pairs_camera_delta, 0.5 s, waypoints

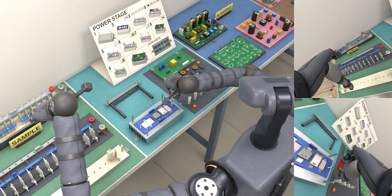R 114 -21 1653, 18 44 88, -62 -64 45, 18, tips 15 24 124, 15 69 125, 6 45 62, -10 43 56, -22 42 51. L -296 87 1223, -1 66 75, 77 48 -41, 96, tips 15 12 123, 21 -106 124, 4 -106 125, -13 -107 122, -28 -104 102. Base. Camera 1333, 1 -66 -75

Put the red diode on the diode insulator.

R: position x=-26 y=+46 z=-3 rotation rx=+1.4 ry=-2.7 rz=-4.2 grip=-15 thumb thumb_x=+0 thumb_y=+9 thumb_z=-2 index index_x=+1 index_y=-9 index_z=-2 middle middle_x=+0 middle_y=+0 middle_z=+0 ring ring_x=+0 ring_y=-1 ring_z=+0 little little_x=+1 little_y=+0 little_z=+0 | L: position x=+0 y=+0 z=+0 | base forward=+0 left=+0 turn_left=+0.0
